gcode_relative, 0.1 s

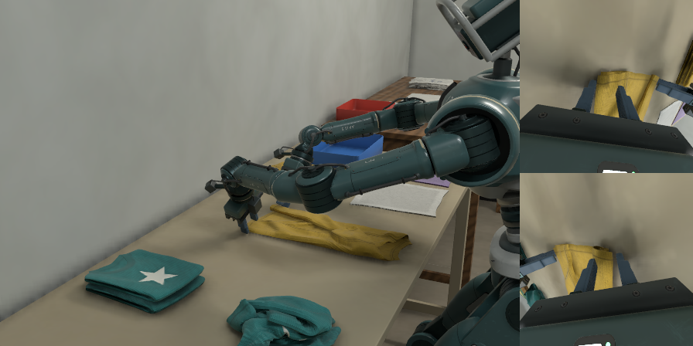R 593 -113 27, 18 49 -85, 0 -87 -50, 36. L 612 70 26, 9 -53 -85, -17 -85 51, 37. Base. Camera -110 1513 676, 41 -86 -30, -90 -43 0

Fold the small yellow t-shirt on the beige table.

T1 G91 G1 X0.0 Y0.4 Z-0.4
T2 G91 G1 X-0.3 Y-0.9 Z-0.4 A0.0 B0.0 C0.0 S37.0
